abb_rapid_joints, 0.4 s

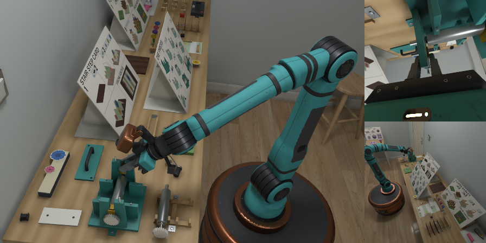R joints -9 -10 121 -44 33 61, 681 7 919, 68 -28 -68, 38 92 0, 22. Camera 801 752 1783, -28 -69 -66, -95 30 9
MoveAbsJ [-8.6,-9.6,121.4,-44.5,33.1,61.3], vmax, fine, tool0;
g_MoveTo 22.1;

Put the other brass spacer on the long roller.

MoveAbsJ [-8.5,-9.2,122.5,-46.1,32.0,63.2], vmax, fine, tool0;
g_MoveTo 0.5;
